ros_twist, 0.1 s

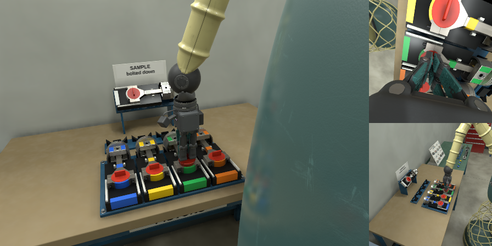R 583 -110 91, 0 0 -100, 96 -28 0, 4. Base. Camera 62 227 473, 77 -49 -41, -55 -83 -4

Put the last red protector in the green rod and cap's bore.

twist: {linear: {x: -0.002, y: 0.001, z: -0.032}, angular: {x: 0.00, y: 0.00, z: 0.00}}
gripper: {position: 0.000}
cmd_vel: {linear: {x: 0.000, y: 0.000}, angular: {z: 0.00}}
